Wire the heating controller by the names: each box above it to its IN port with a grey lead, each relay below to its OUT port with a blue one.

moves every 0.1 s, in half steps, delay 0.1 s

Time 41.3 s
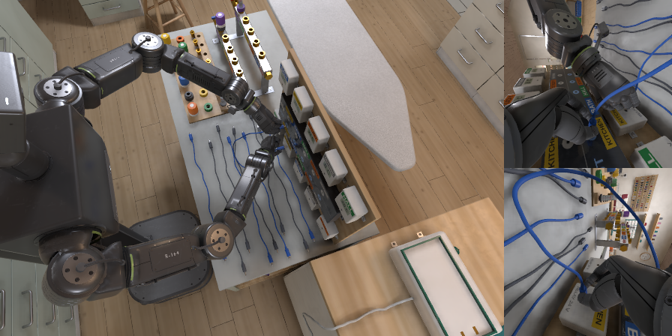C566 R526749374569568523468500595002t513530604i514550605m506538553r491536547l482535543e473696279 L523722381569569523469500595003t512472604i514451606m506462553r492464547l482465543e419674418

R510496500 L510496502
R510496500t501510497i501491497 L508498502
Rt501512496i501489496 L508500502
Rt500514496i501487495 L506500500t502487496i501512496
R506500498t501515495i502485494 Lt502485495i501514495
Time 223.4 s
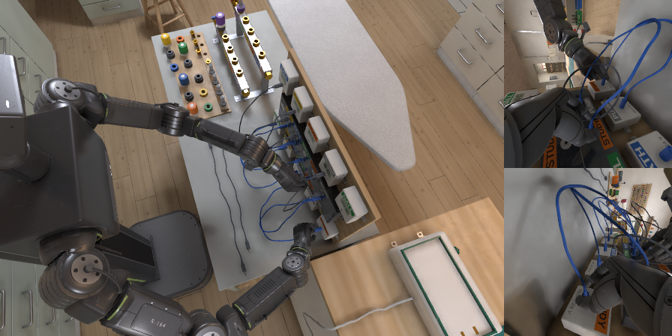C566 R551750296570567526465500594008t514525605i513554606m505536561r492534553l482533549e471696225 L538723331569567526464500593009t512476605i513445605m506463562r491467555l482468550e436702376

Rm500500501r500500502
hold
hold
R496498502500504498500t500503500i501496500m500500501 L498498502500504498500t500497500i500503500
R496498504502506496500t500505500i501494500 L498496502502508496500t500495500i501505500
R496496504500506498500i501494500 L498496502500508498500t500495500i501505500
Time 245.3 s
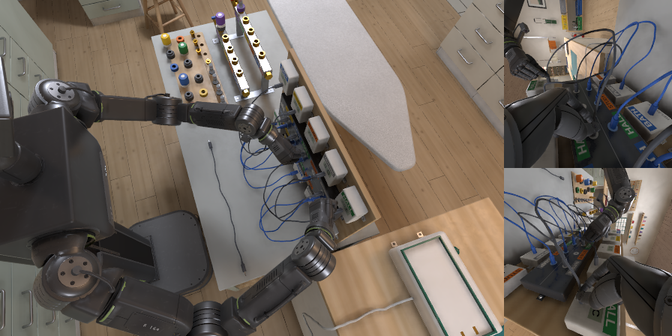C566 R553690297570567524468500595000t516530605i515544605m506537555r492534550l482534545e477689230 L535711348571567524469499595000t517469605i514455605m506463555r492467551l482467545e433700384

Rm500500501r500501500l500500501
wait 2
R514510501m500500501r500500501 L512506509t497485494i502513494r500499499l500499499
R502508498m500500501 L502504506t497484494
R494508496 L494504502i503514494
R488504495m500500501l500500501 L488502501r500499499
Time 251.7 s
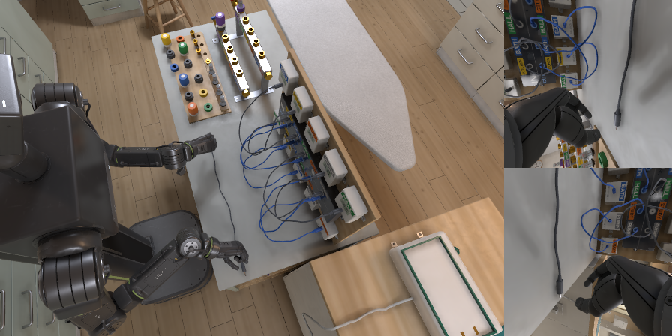C566 R492750270541567438583500556012t513522604i513556606m506536563r492534556l482533550e399724234 L459749382496567574400501494012t512478604i512443605m505464562r492466555l482467550e364726358

R502520502502522500500 L502520502500484500500
R504528502502532500500 L502530502500478500500
R504532502500534500500 L504534504500474502500
R502532502500534500500 L502532502500474502500
R500530502500530500500 L502530502500476500500
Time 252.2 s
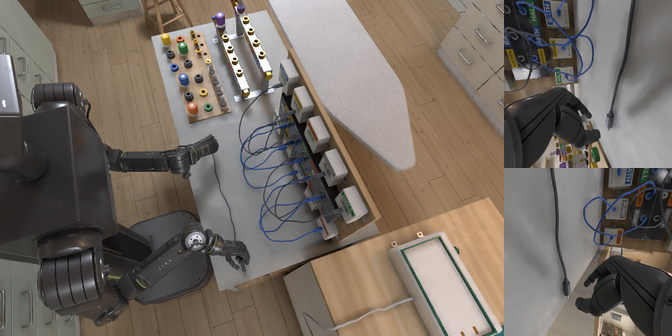C566 R492754270530567432591500541012t513522604i513556606m506536563r492534556l482533550e399726242 L459754383486567573402500481012t512478604i512443605m505464562r492466555l482467550e367727354

R502530502500522498500 L500532500500484500500
R500530500500516498500 L500534500500488500500
R500530500 L500534500
R498526500 L500528500
R498518500 L498518500
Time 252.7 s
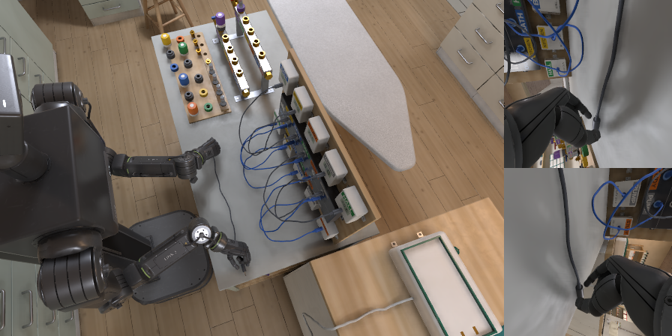C566 R492761270521567429596500528012t513522604i513556606m506536563r492534556l482533550e401727250 L459761383478567571404500471012t512478604i512443605m505464562r492466555l482467550e371727350

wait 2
R498502498
Rt500500501
hold
Rt501504501i501494500 L500502500502500500500t501496500i501504500
R500502498498500500500t501506500 L500502500504500500500
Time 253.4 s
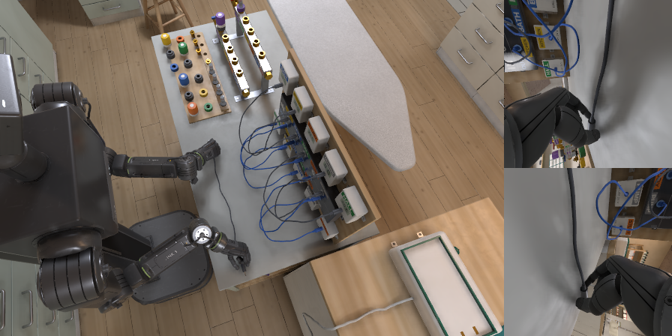C566 R492762270521567429596499528012t512522605i513557606m506536563r492534556l482533550e401727250 L459762383478567571404500471012t512478604i512443605m505464562r492466555l482467550e371727350

Rt501507500i501493500 Lt501495500
R500502498500500502500t501507499i501491499 L498502500500500500500t501495500i501505500
R498502498t500506499i501491499 Li500505500
R498502498500500502500t500506500i501490499 L498502500500500502500t501495500i501506500
Rt501504498i502491497 Lt501495500i501507500
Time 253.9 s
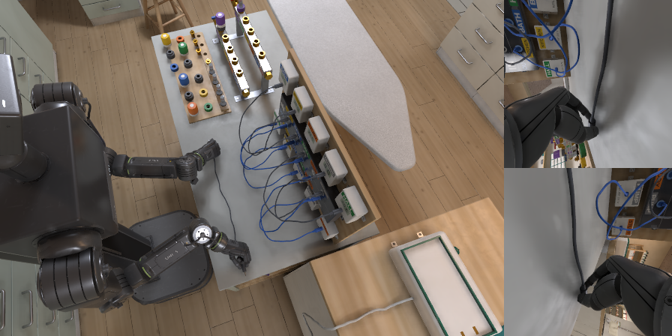C566 R493762270521567429596499528002t512529605i513552607m506536563r492534556l482533550e401727250 L459762383479566572404501471005t512472605i512445606m505464562r492466555l482467550e371727350

Rt502512496i503484494m500500498r500500498l500500498 L498502500500500500500t500495500i501508499
R498496500502500502500t503519491i505477489m500500497 L498494500498500500500t500499500i501507499
R496484500t503520491i505476489r500500497l501500498 L498482500t501492497i502512496m500500499r500500499l500500499
R496468504502494500500t502521491m500500497l501500498 L498464500498506500500t502484494i503519493m500500497r500500497l500500498
R496456508500486500500t502515495i503484494m500500497r500500498 L500450496498514500500t503483493i503516494
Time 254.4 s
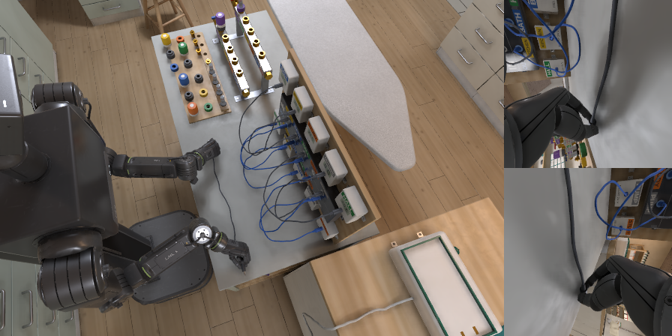C566 R492761271521567429596500528000t512530604i513549606m506536560r492534553l483533548e401727250 L459761383478566572404500471002t512471605i513450606m505464562r492466555l482467550e371727350

R495446516500476500500t501510497i502489496r500500498l500500498 L502438494500524500500t502488496i502509497m500500497l501500498
R493438524500466500500m500500497r500500498l500500498e498496462 L504428490500532500500m500500497r500500498l501500498e478496537
R494432534500458500500r500500498e504494456 L509420486500540500500t501489496r500500498
R492432544500454500500t502511497m500500497r500500498l500500498e510496456 L515416479500544500500t501488496i501512496m500500497r500500498l500500498
R492434552500452500500t502514496i502487496r500500498l500501498 L521414475500546500500t502487495i502514495r500500498l500500498
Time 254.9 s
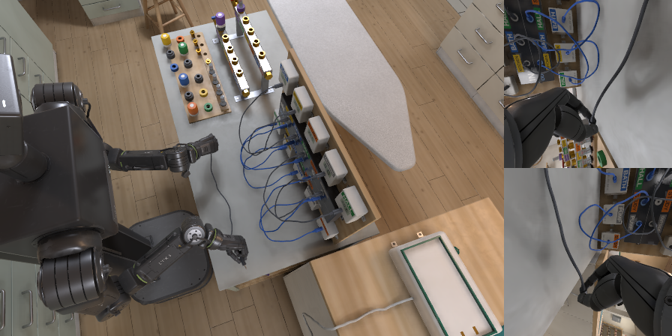C566 R492749275535567435588500547001t512529604i513549606m506536556r492534550l482533545e400726245 L461747381493567574400500491001t513469604i514449606m505463557r492466551l483467547e368727355

R493436558500450500500t502516495i502485495m500500498r500501498 L527414471500548500500t502485494i502516494m500500497r500500498
R493438560500450500500t503518493i503483493m500501498 L531416469500548500500t503483493i503518493r500500498l500500498
R495440562500450500500t503519493i504480492l500501499 L533418467500548500500t503481492i503520492
R497442564500450500500t503521491i504478490r499501499 L537420466500548500500t503479491i503522490m500499498r499499498l500499499e537502526
R501442564500450500500 L537422466500548500500l500499499e545502522
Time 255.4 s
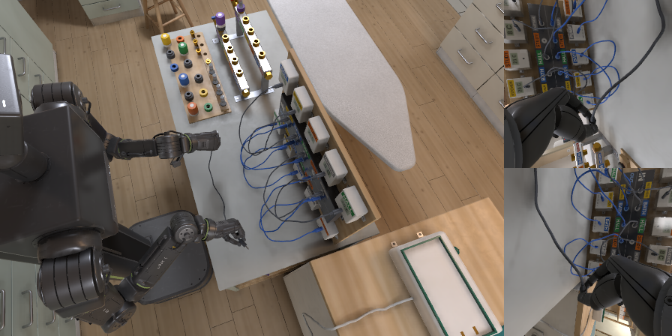C566 R491737288555567450567500574001t513530605i513549606m506537553r492535548l482534543e405726239 L467730375517567572403499524000t513469604i513449606m505463554r492466549l482467544e370727364

R505442564502450500500l500501500 L538422464500548498500
R507442562502448500500i504478490r500501499 L540422464500548498500r500499499l500499499
R511448558502452500500 L539428468500544498500
R510456548500460500500 L533440475500538500500e562492533
R512462540500468500500 L529446477500534498500t507479491r500499500e556488540
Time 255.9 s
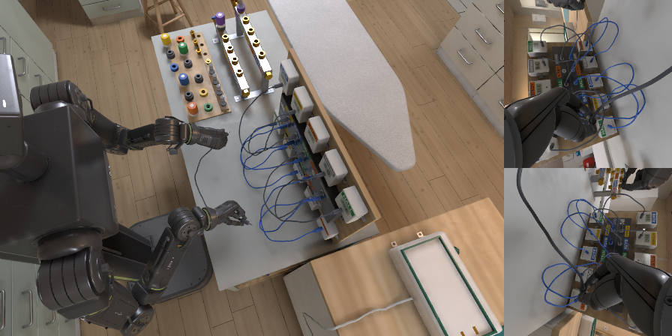C566 R493726301569567472537500593001t513530604i513549606m506537553r491536547l482535543e418726236 L477715368540567563416500554000t510468604i516450606m505462552r492465547l482465543e381726371

R509464534500470500500t503519492i504480491 L527450477498530498500t507481493i500519492e568444633
R514460539502466500500t502514495i503484494 L527448481498532500500t507483494i499517493e575420667
R518454547502460500500t502510497i502489496 L533442485500536502500t507481492i500519491e579408657
R526448555500454500500t502512496i502488496 L541436486498542502500t507479491i502521491e577408619
R530444555500450500500t502514495i502486495 L547428482498546502500t504478490i504520491e576404597
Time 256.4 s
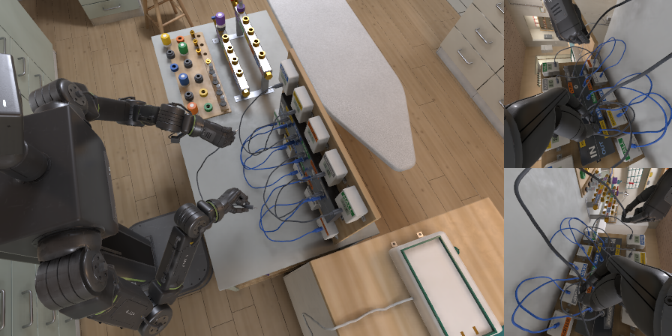C566 R496718311573567490514500599002t513529605i514549606m506537553r492536547l482535543e431724236 L484704363554566552431500572001t516470605i513450605m505462552r492464547l482465543e395717393

R534446553500450500500t502517494i503484494 L551426480498548502500t501478490i504519492e572398589
R538446554502450502500t502518493i503482493e616446497 L555424482498548500500t499479491e566392579
R549452558502452502500t502520492i503480491e614440499 L561426483498546500500e567396561
R561458559502456502500t503522491i503477490 L571428483498542500500e570412533
R579470559502468500500i504478490 L591442476498530500500
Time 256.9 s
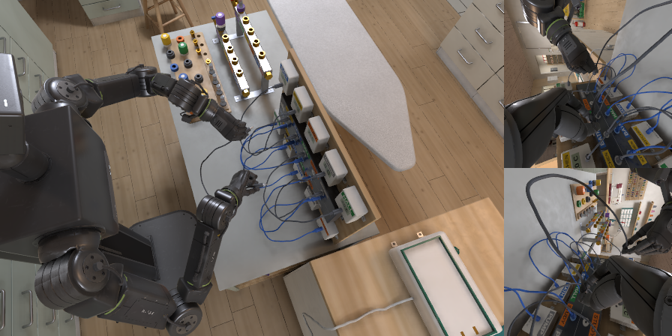C566 R504707323572568515479501598001t512530604i513549606m506537553r492536547l482535543e452716237 L495690359567567532458499591000t517469604i513450606m505462552r492464547l482465543e410697410

R597484558502482500500 L611460467498518498500t498480491i504520491
R608504545t504521491 L620488461
R613520529 L620516459
R602528507 L606530463
R588530492 L593532466
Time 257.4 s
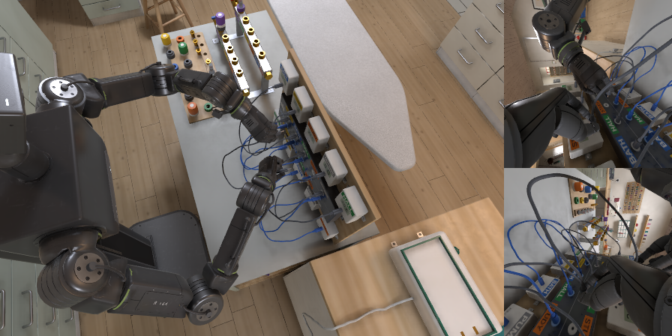C566 R524707334570568523468500595001t513530604i513549606m506537553r492536547l482535543e467707245 L518686352570567524468500595000t516469604i513449606m505462552r492464547l482465543e427688404

R567526483 L573526473t498480491i504521491
R551520482 L555520478
R531514487t502519493i504479491 L533514487
Rt501513495i503484494
Rt501510497i502488496 L504504498t500485494i503517494
